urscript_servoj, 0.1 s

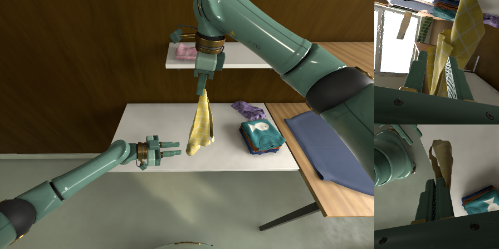R joints 89 12 -64 79 135 -140 -143, 503 -39 1179, 1 9 -100, 99 -15 0, 2. L joints 31 35 -54 86 138 -42 -82, 454 40 930, 22 -95 -22, 97 22 0, 27. Torso joints 408. Base. Head 0 48. Camera 123 0 1444, 67 0 -74, 0 -100 0
servoj([1.5560, 0.2169, -1.1110, 1.3862, 2.3605, -2.4385, -2.5037]) # right
rq_move(251) # right
servoj([0.5334, 0.6067, -0.9428, 1.5032, 2.4050, -0.7408, -1.4255]) # left
rq_move(192) # left
set_torso([0.408])
set_base([0.000, 0.000, 0.0000])
set_head([0.0016, 0.8363])

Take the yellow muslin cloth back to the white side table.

rq_move(255) # right
servoj([0.4563, 0.6372, -0.9702, 1.6634, 2.2416, -0.4551, -1.4133]) # left
set_base([0.000, 0.000, -0.0001])
